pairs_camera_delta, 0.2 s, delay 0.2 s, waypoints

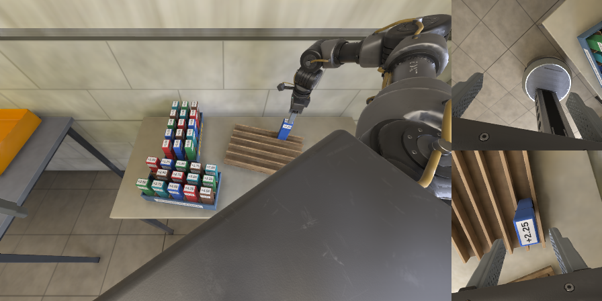R 306 -161 818, 1 54 84, 27 -81 52, 58. L -488 160 353, 0 54 84, 82 -48 31, 110. Base. Head -35 57. Camera 1621, 0 -54 -84

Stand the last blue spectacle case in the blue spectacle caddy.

R: position x=+0 y=+24 z=+37 grip=-15 | L: position x=+0 y=+0 z=+0 | base forward=+0 left=+0 turn_left=+0.1
